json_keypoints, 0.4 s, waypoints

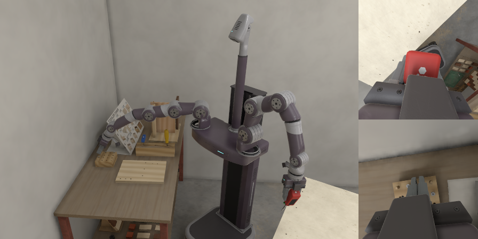R 554 -660 837, 37 -34 -87, -68 -73 0, 6. L 91 479 943, 0 0 -100, 77 -64 0, 46. Base. Camera 1192 934 1908, -58 -68 -45, -76 65 0
{"right": {"points": [509.4, -619.8, 941.2, 562.4, -650.6, 837.2, 544.6, -669.7, 837.1]}, "left": {"points": [90.9, 479.1, 1063.0, 116.5, 458.2, 943.0, 65.8, 500.1, 942.9]}, "base": [0.0, 0.0, 0.000]}

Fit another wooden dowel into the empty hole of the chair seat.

{"right": {"points": [502.7, -619.0, 1090.6, 552.5, -652.9, 986.3, 538.8, -667.4, 986.4]}, "left": {"points": [90.4, 479.2, 1063.9, 112.4, 461.5, 944.0, 69.4, 497.1, 943.8]}}
